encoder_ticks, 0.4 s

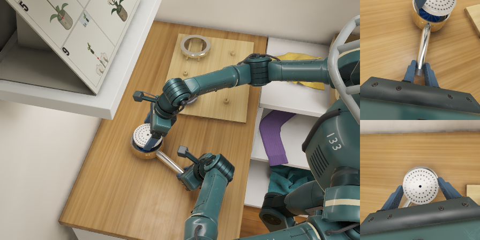R joints 62 12 -58 78 -137 85 31, 599 -26 72, 40 15 -90, 35 -94 0, 88. L joints 87 32 -113 117 -141 58 80, 460 45 21, 52 -25 -81, -43 -90 0, 22. Torso joints 396. Base. Camera 283 620 1077, 19 -58 -80, -95 -31 0
2755,2189,1389,2932,494,3010,2401,88,3039,2408,765,3379,438,2706,2961,22,396,0,0,2048

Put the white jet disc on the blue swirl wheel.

2756,2184,1388,2919,493,3001,2396,78,3039,2407,765,3379,438,2708,2961,0,396,0,0,2048
